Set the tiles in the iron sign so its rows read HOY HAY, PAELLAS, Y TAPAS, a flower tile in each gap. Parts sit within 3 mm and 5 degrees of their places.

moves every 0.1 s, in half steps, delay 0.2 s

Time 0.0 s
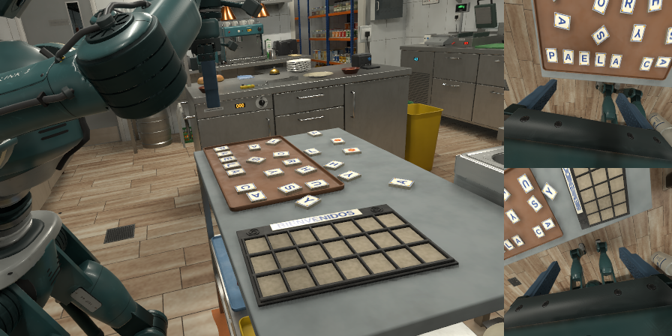C522 R481531410501600500510500401110e470509343 L466549524501600500510500400110e394493544

hold
B501498498
B505494492
B510488485
B514481477
B518476470
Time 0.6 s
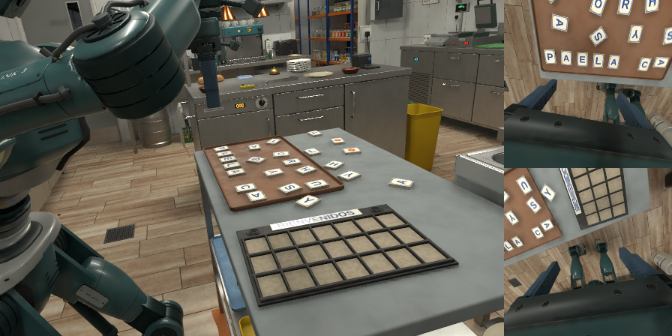C522 R482531406501600500508500400110e470509339 L471549520501600500508500400110e399493541

B522471464
B525467460
B526464456
B527463454
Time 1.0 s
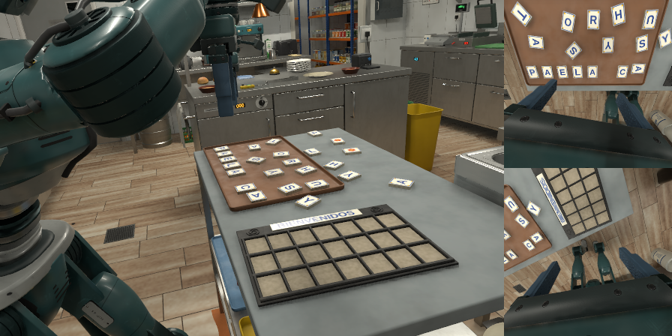C522 R492531380501600500496500400110e472509319 L494549495501600500496500400110e421493527

B527462453
B527464455
B526465456
B524468460
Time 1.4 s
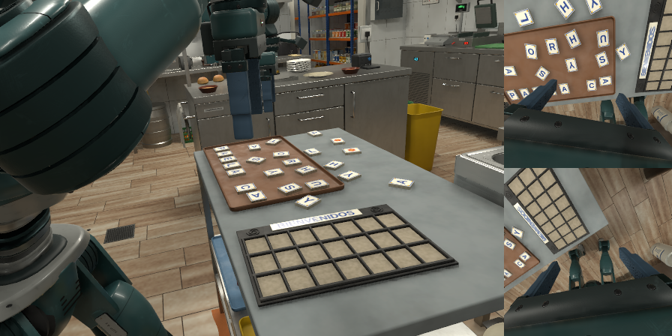C522 R499531350501600500483500401110e471509292 L516549464501600500483500402110e449493506

B521472465
B517477471
B513482478
B509488486
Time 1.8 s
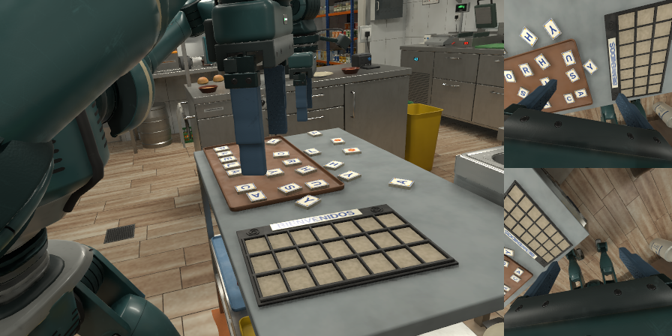C522 R501531329501600500474500403110e467509271 L529549441501600500474500403110e468493486

B505495493
hold
hold
hold
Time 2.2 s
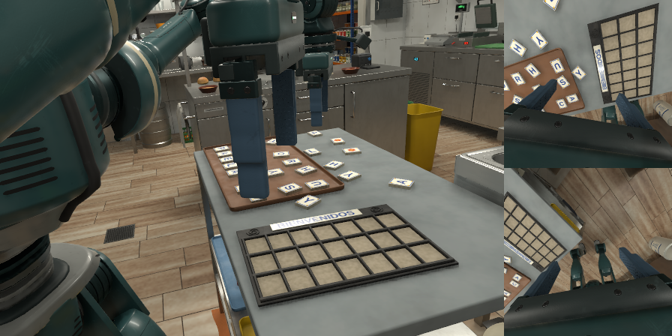C522 R502531323501600500471500404110e466509266 L532549434501600500471500404110e473493480

hold
hold
hold
hold
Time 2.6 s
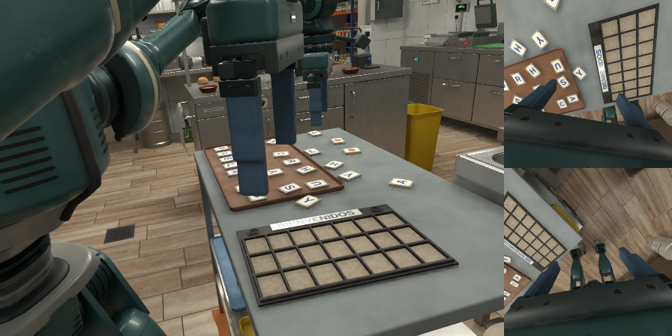C522 R502531324501600500471500404110e466509266 L532549434501600500471500404110e473493481

L500500502
L503498506
L507494515502502498500
L510492523503506495500e490492502
L512488533503506495500e486490502
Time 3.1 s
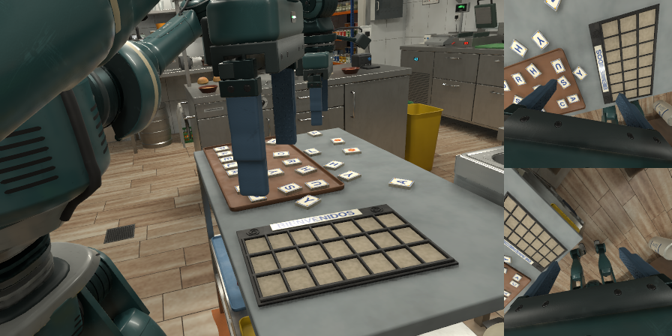C522 R502531323501600500471500404110e466509266 L533548436502600500471501404110e472493481

L515484542503508495500e485490505
L517482552505508495500e485492505
L518480562507510493500e479490506
L516478570507512493500e473492509
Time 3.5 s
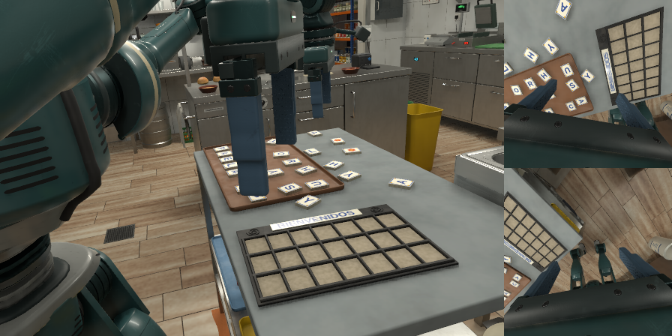C522 R502531323501600500471500404110e466509266 L536545444505600503466504406110e469491482

L513474581507512493500e469490509
L509472592509512492500e467492510
L505470601511514492500e465492510
L498470608511514494500e464496512
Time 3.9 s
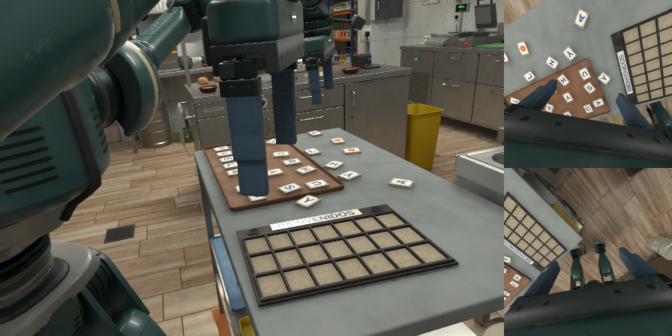C522 R502531323501600500471500404110e466509266 L539540461511599507458511410110e463490484

L491472615512514496500e460498513
L482476621512514496500e458502513
L470480627512514498500e454504514
L459484629510516500500e454508514
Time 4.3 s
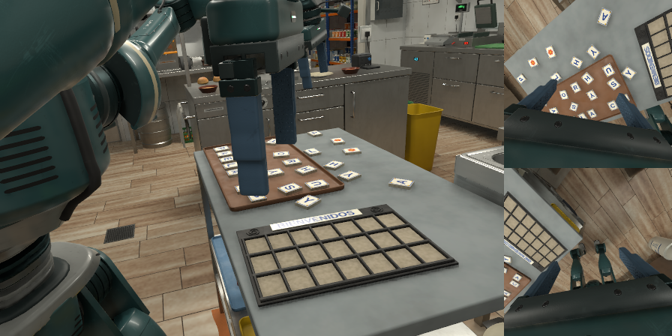C522 R502531323501600500471500404110e466509266 L537535485516598512449519416110e454490487

L449490630510516500500
L440500630509516503500
L430508627509516505500
L422518618507516507500e458526513
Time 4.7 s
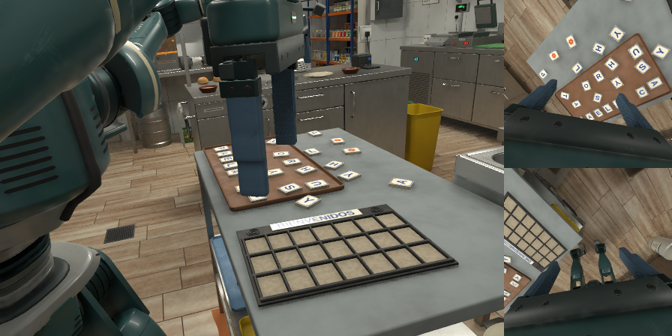C522 R502531323501600500471500404110e466509266 L527533512518597516440524424110e444493490

L415528611505516507500e460534515
L412540604504518510500e464538514
L408546594502518510500e464538512
L410554580500518510500e467534510
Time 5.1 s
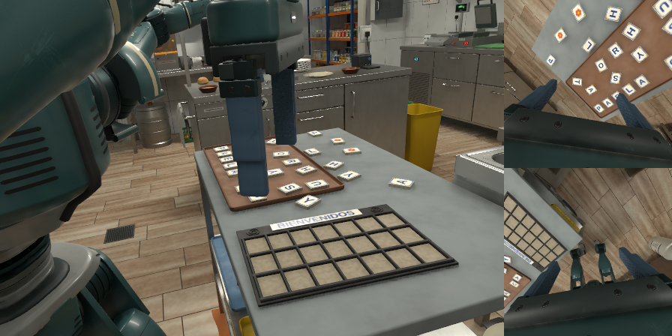C522 R502531323501600500471500404110e466509266 L510539536516597517430523433110e436499493

L410562570498520512500e473538509
L415566559496520513500e479540508
L421568548494520511500e483538507
L425568539494520511500e482536503
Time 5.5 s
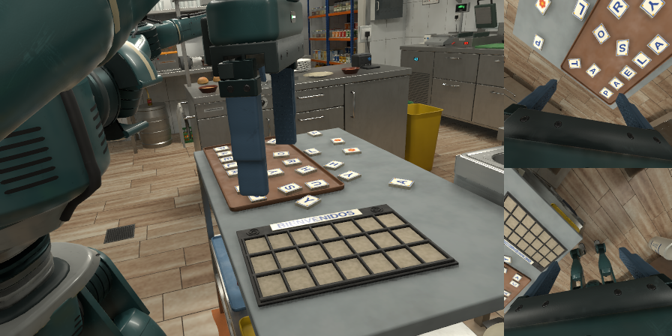C522 R502531323501600500471500404110e466509266 L492551551511598514419517444110e430507495

L432566530493520509500e487536504
L439564520493520509500e486538502
L444562515493518509500e488536500
L453556510493518507500e494532503
